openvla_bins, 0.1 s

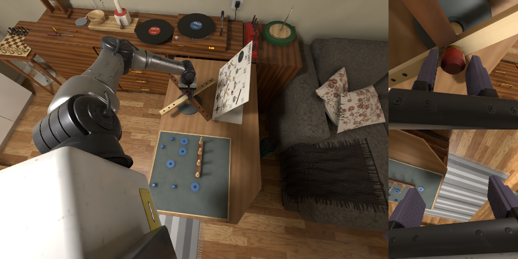R 455 270 316, 0 38 92, 41 84 -35, 94. L -35 -226 931, 0 37 93, -100 -4 2, 43. Base. Head 66 68. Camera 908, 0 -38 -92

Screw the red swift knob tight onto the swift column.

128 128 128 128 128 128 255 128 128 128 128 112 89 116 128 128 128 128 128
